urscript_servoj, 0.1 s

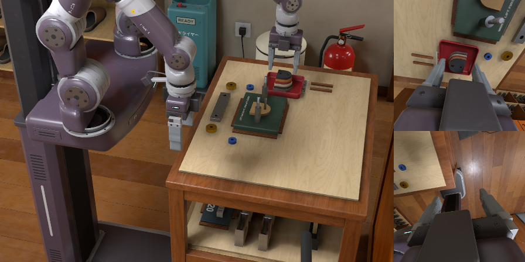R joints -3 -13 29 125 0 40 3, 299 -174 194, -1 0 -100, 0 -100 0, 94. L joints 21 33 24 79 1 44 -112, 479 350 100, -1 -2 -100, -100 1 1, 66. Torso joints 683. Base. Camera 660 -1408 1162, -20 77 -60, 97 25 -1
servoj([-0.0575, -0.2316, 0.5021, 2.1772, -0.0005, 0.6977, 0.0578]) # right
rq_move(0) # right
servoj([0.3727, 0.5740, 0.4223, 1.3849, 0.0165, 0.7728, -1.9621]) # left
rq_move(76) # left
set_torso([0.683])
set_base([0.000, 0.000, 0.0000])

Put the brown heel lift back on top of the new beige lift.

servoj([-0.0571, -0.2327, 0.5022, 2.1786, -0.0017, 0.6979, 0.0584]) # right
servoj([0.4009, 0.6308, 0.4243, 1.3434, 0.0066, 0.7467, -1.9829]) # left
set_base([0.000, 0.000, 0.0001])
